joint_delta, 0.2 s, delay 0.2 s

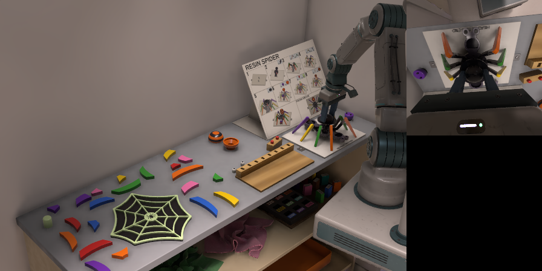R joints 57 32 15 108 -7 35 -29, 425 -347 90, 10 -1 -99, 17 99 1, 41. Torso joints 542. Base. Camera -400 1453 1108, 54 -68 -50, -78 -62 0

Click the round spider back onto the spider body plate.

R499511498505494481501460 B500500500
